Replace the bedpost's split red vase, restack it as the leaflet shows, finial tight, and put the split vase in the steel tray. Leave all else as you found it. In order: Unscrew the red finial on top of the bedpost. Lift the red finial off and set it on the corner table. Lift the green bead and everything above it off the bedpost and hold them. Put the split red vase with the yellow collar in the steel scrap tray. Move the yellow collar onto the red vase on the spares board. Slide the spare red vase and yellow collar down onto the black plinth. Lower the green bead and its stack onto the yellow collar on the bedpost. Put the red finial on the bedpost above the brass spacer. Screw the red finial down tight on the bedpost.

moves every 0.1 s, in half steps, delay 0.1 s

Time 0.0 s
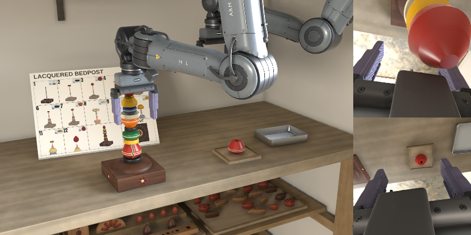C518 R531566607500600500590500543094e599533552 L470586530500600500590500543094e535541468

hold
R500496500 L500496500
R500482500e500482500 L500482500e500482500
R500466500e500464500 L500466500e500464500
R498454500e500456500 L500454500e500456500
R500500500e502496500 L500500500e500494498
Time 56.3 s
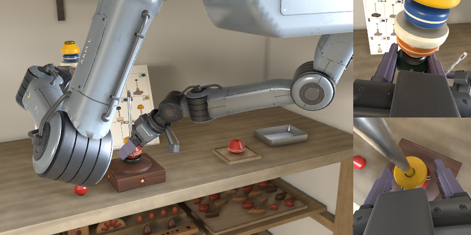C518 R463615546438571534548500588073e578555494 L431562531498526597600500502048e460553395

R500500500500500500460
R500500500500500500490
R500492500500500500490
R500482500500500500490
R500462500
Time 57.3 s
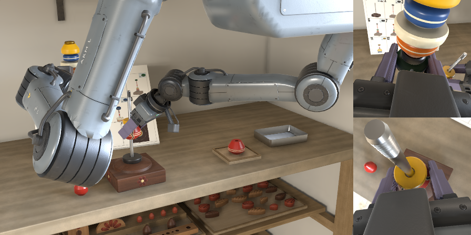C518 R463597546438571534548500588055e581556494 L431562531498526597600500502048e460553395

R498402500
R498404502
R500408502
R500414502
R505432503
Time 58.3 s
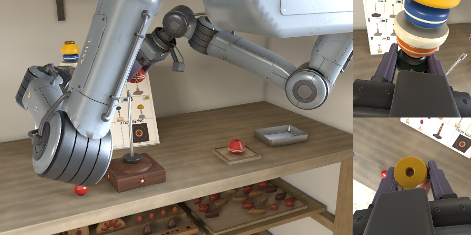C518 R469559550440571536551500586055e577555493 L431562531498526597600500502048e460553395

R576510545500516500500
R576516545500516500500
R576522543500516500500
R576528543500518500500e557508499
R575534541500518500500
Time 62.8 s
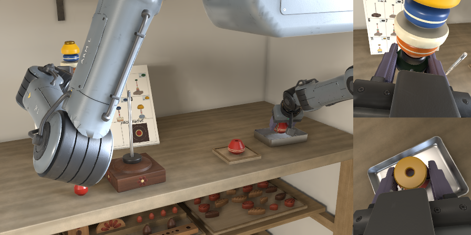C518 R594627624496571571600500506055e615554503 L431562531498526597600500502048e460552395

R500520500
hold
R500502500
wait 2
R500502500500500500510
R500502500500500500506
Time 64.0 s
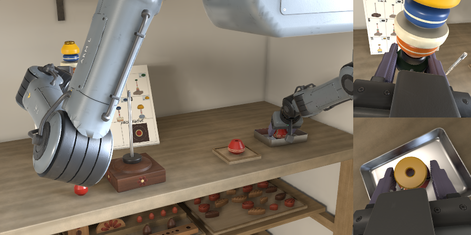C518 R593631624496571571600500506061e613553505 L431562531498526597600500502048e460552395

R500468500
R500466500
R500474500
R500486500
hold
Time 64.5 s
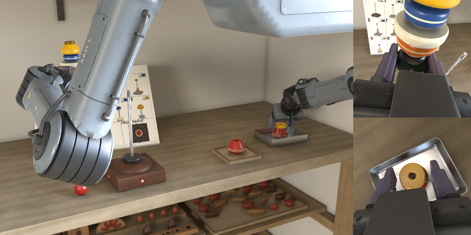C518 R594624624496571571600500505061e616554502 L431562531498526597600500502048e460552395

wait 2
R498500500500500500460
R498500500500500500460
R500500500500500500460
R500500500500500500460
R500500500500500500460
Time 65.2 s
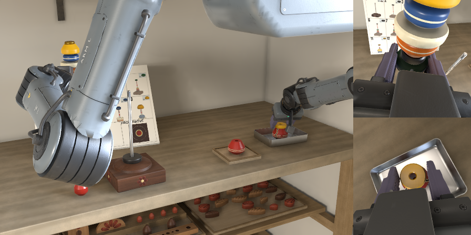C518 R593623624496571571600500506044e616554502 L431562531498526597600500502048e460552395

R500500500500500500490
R500494500500500500490
R500484500500500500490
R495472497
R486462490500496500500
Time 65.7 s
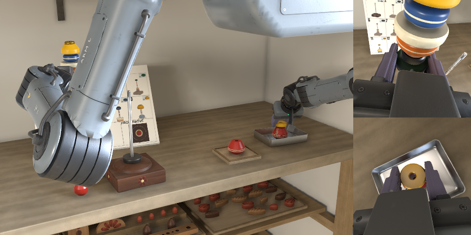C518 R593621624496571571600500506043e616554502 L431562531498526597600500502048e460552395

R472468476500492500500
R453486459500488500500
R434498444500484500500
R421502434500482500500
R418502430500480500500e506510459
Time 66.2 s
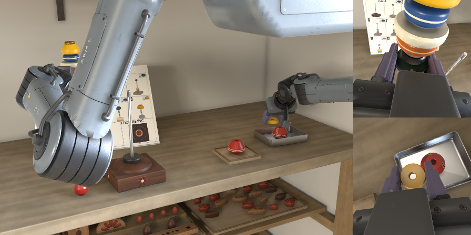C518 R581616613489571570599500516043e619557493 L431562531498526597600500502048e460552395

R418502428500480500500e506508463
R418502428500480502500
R414504429500480502500
R420504432500480500500
R430502440500482500500
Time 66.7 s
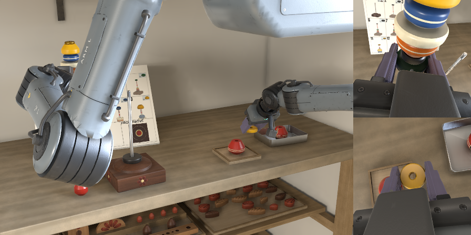C518 R558616593476571567594500534043e619559482 L431562531498526597600500502048e460552395

R446502454500486500500
R465500471500492500500
R481500485500496500500
hold
hold
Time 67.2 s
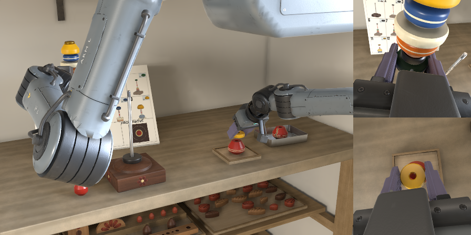C518 R548617584470571564590500543043e618560478 L431562531498526597600500502048e460552395

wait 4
R500500502
hold
hold
hold
R499504506
R498510512
R498514514
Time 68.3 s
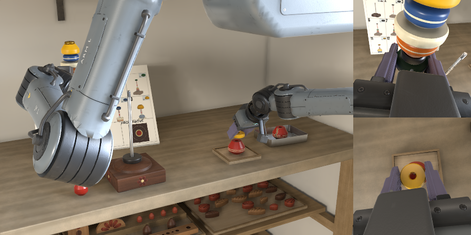C518 R548617585470571564590500543043e618560479 L431562531498526597600500502048e460552395

R498518512
R499518506
R498514502
R500508500
hold
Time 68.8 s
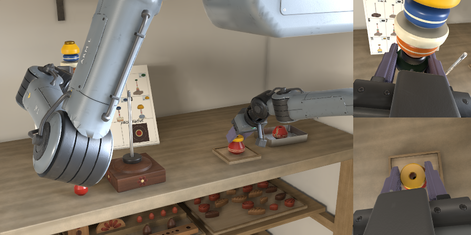C518 R547621587470571564590500543043e615560481 L431562531498526597600500502048e460552395

R500500500
hold
R500500500500500500529
hold
hold
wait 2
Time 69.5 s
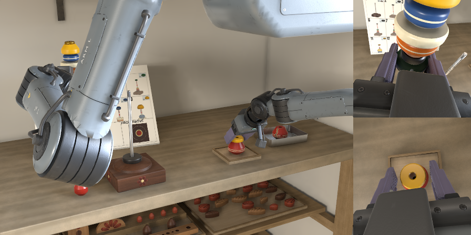C518 R547622587470571564590500543066e615560481 L431562531498526597600500502048e460552395

hold
hold
R498506500
R498514502
R498526502
R498534500
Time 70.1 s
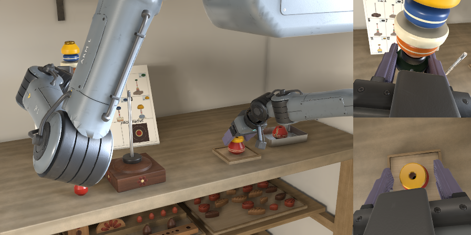C518 R547623587470571564590500543072e615560481 L431562531498526597600500502048e460552395

R498528500
R500518500
R500510500
hold
hold
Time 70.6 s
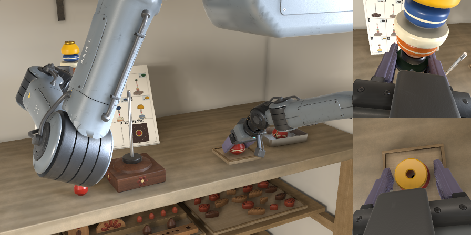C518 R547630587470571564590500543072e613560483 L431562531498526597600500502048e460552395

hold
R500500500500500500460
R500500500500500500460
R500500500500500500460
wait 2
R500500500500500500460
R500500500500500500490
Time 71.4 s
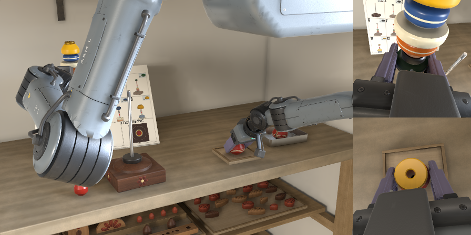C518 R547630587470571564590500543055e613560483 L431562531498526597600500502048e460552395

R500500500500500500490
R500496500500500500490
R500488500
R500474500
R500460500
R494446499500498500500
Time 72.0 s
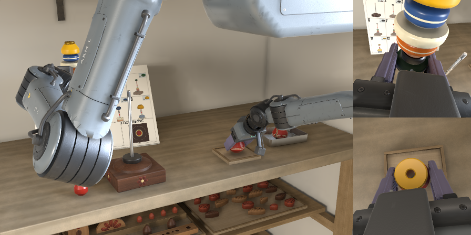C518 R547627587470571564590500543055e614560482 L431562531498526597600500502048e460552395

R485436494500496500500
R474434490500494500500
R461438484500492500500
R452444477500490500500
R446450476500488500500
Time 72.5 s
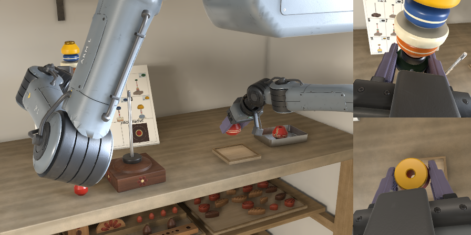C518 R541610585467571563588500547055e616560480 L431562531498526597600500502048e460552395

R443452475500486502500
R443452475500488502500
R445452474500488500500
R446450476500488500500
R445450474500486500500e482500515
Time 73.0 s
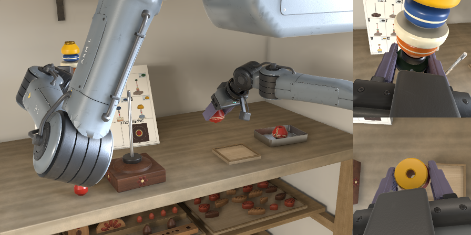C518 R526597577460571558582500557055e612560481 L431562531498526597600500502048e460552395

R445452474498486500500
R445452474498488500500
R443452475500488500500
R443452475500488500500
R445452474500488500500
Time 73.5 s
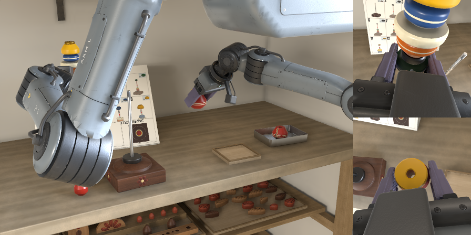C518 R511583570453571553575500566055e606560484 L431562531498526597600500502048e460552395

R445452474500488500500
R445454472500486500500
R445452472500486500500
R443452473500488500500
R441456473500488500500
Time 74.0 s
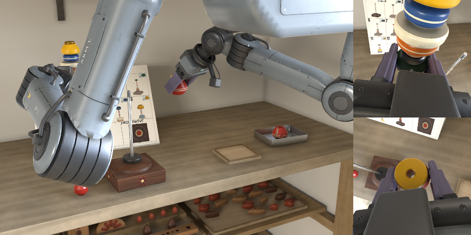C518 R496570563447571547566500575055e595560487 L431562531498526597600500502048e460552395

R441464473500486500500
R438472469500486502500
R438482469500488502500
R439490471500488500500
R439498471500490500500
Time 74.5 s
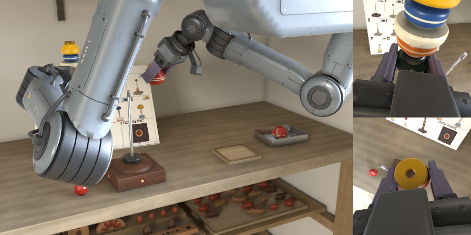C518 R479561555442571540557500582055e583557490 L431562531498526597600500502048e460552395

R441502471500490500500
R449504474500490500500
R458502480500492500500
R473502486500494500500
R487500494
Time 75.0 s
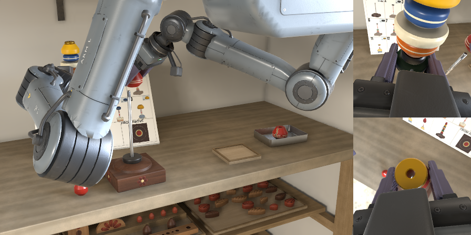C518 R465562547439571535549500587055e575554492 L431562531498526597600500502048e460552395

hold
R498500500
hold
hold
R500506498
R500512498
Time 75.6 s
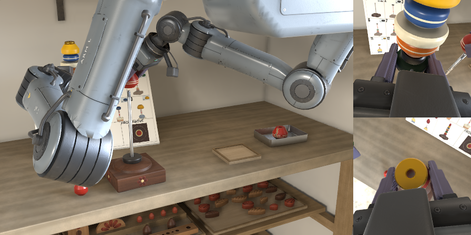C518 R463562547438571534548500588055e574554492 L431562531498526597600500502048e460552395

R500516498
R500516500
R500514500
R500510500
R500506500
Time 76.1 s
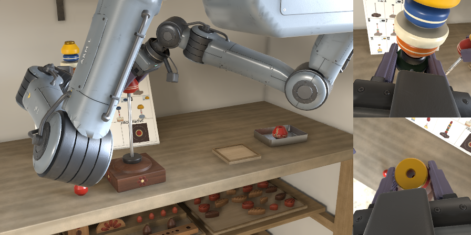C518 R463565546438571534548500588055e575554492 L431562531498526597600500502048e460552395

hold
hold
hold
R500510500
R500520500
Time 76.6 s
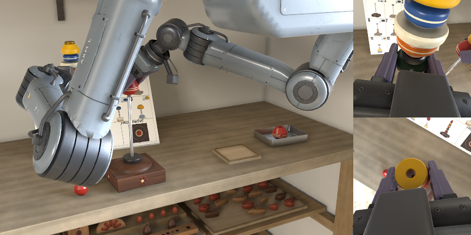C518 R463567546438571534548500588055e575555492 L431562531498526597600500502048e460552395

R500530500
R500536500
R500534500
R500528498
R500528498
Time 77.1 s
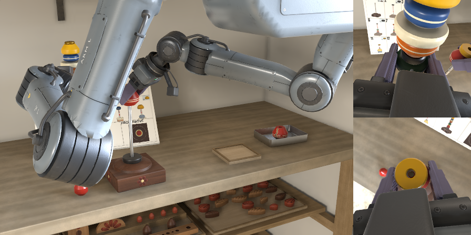C518 R463575546438571534548500588055e578555492 L431562531498526597600500502048e460552395

R500534500
R502550500
R500568500
R500580500
R500586500
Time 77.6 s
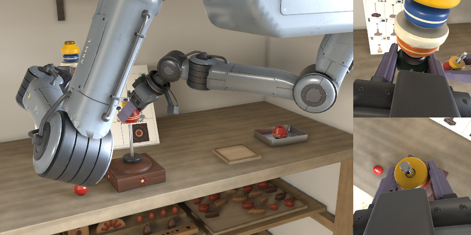C518 R462590546438571534548500588055e579556492 L431562531498526597600500502048e460552395

R502588500
R500582498
R500564498
R500546500
R502532500
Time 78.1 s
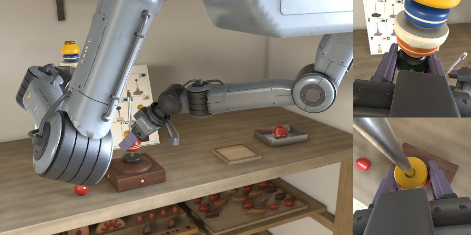C518 R462611546438571534548500588055e578556492 L431562531498526597600500502048e460552395

R500520500
R500510498
hold
hold
R500500500498500500517
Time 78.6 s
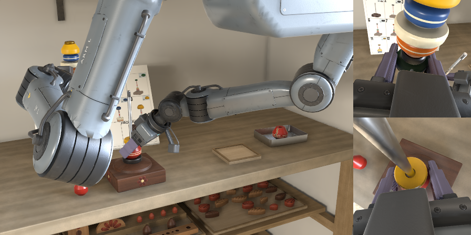C518 R462615546438571534548500588055e577555492 L431562531498526597600500502048e460552395

hold
hold
hold
hold
hold
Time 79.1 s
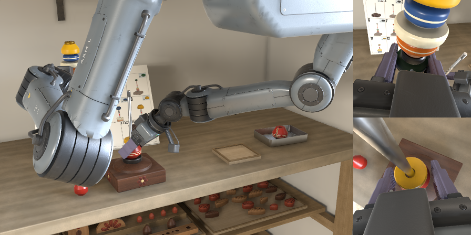C518 R463615546438571533548500588070e577555492 L431562531498526597600500502048e460552395

R500500500
hold
R506500497
R513498492
R528496485 L504500501
R545492477 L509500505
R564486470 L518500509
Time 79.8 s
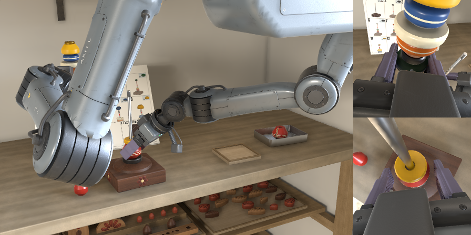C518 R466614544438571533548501588072e581557490 L431562531498526597600500502048e460553395

R578478467 L529502516
R584470470 L540504522
R586460480 L546502525
R579458487 L549502529
R566462492 L551502530
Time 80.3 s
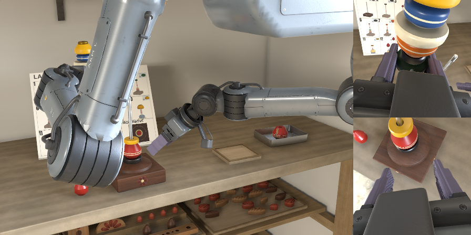C518 R487607537438571533548501588072e603561482 L440562536498526597600500502048e465555398

R549470492 L551502528
R532480497 L553504528
R516490497 L553504528
R506496501 L551502528
L547502527
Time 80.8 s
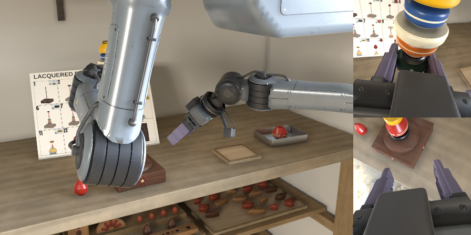C518 R499600535438571533548501588072e615560478 L454563544498526597600500502048e473559404

L542502524
L533502517
L520502511
L509500505
L504498501
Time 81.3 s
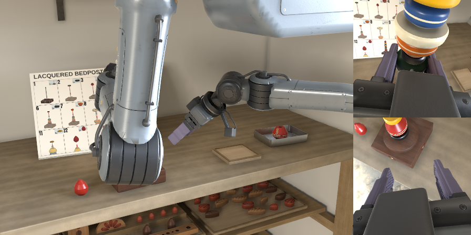C518 R499600535438571533548501588072e615560478 L464564550498526597600500502048e479560408

hold
L500500500
hold
L500502500
L500508500
L500514500
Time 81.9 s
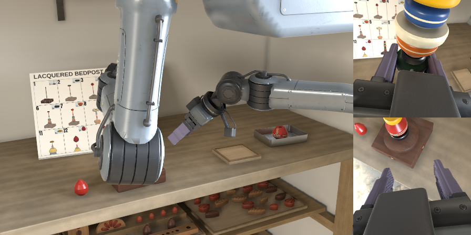C518 R499600535438571533548501588072e615560478 L465564550498526597600500502048e479560409

L500514500
L500514500
L500512500
L500508500
hold
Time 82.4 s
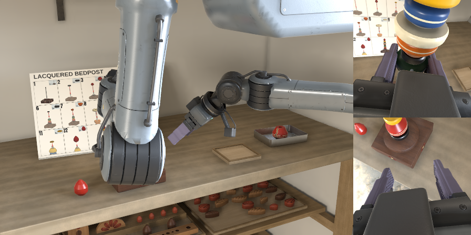C518 R499600535438571533548501588072e615560478 L465568550498526597600500502048e480560408

hold
hold
L500510500
L500522500
L500532500
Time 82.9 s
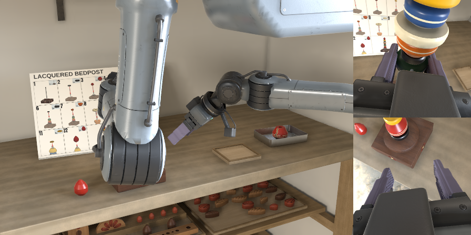C518 R499600535438571533548501588072e615560478 L465570550498526597600500502048e480560408

L500540500
L500546500
L500546498
L500544498
L500546500
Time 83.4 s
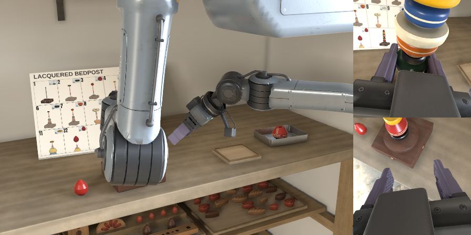C518 R499600535438571533548501588072e615560478 L465582550498526597600500502048e481560408

L500546502
L500544500
L500544500
L500544500
L500540500
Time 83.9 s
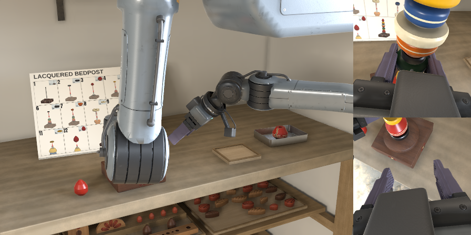C518 R499600535438571533548501588072e615560478 L465595550498526597600500502048e481561410

L500536500
L500530500
L500520500
L500510500
hold
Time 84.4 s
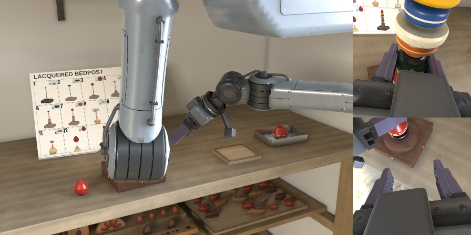C518 R499600535438571533548501588072e615560478 L465603550498526597600500502048e481561412

hold
L498500500500500500522
hold
hold
hold
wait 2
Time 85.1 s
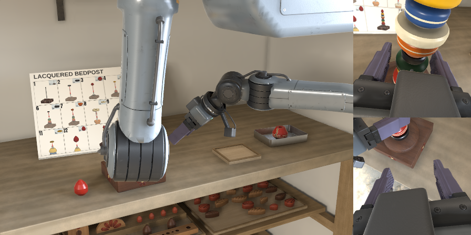C518 R499600535438571533548501588072e615560478 L465603550498526597600500502070e481561412

L501500494
L501500484
L500502464
L501502443
L497500430496498499500
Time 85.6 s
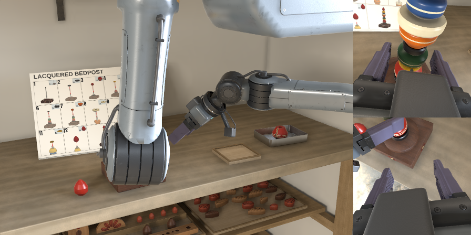C518 R499600535438571533548501588072e615560478 L465603545498526597600500502070e481561409

L488502425489496498500
L471506434477492498500
L452510451461486496500e499492470
L441512463452482493500
L441516471448480492500
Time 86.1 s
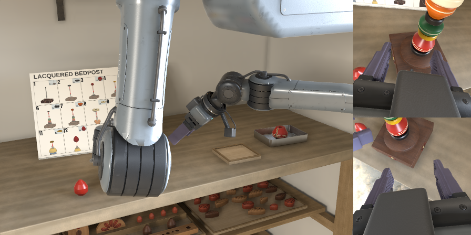C518 R499600535438571533548501588072e615560478 L459604528493543590600499509070e482558394

L442520477448480490500
L447524484447482488500
L452528491449482486500
L457532495449480482500
L461534496449480482500
